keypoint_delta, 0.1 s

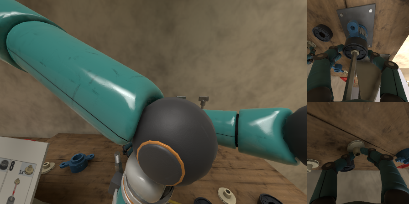R -83 346 370, -41 87 29, -80 -19 -57, 19, tips 0 -15 145, 12 12 145, -12 31 147. L -60 276 118, -33 93 15, -24 7 -97, 56, tips 0 29 148, 12 -40 150, -12 -49 147. Base. Head 3 17. Camera 374, 0 29 96, 100 0 0

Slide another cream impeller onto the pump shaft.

R500500500488497493511502509t500505499i500490496m500502500 L500502500503498515496501486t500492499i500512499m500500500 B500500500 E500500
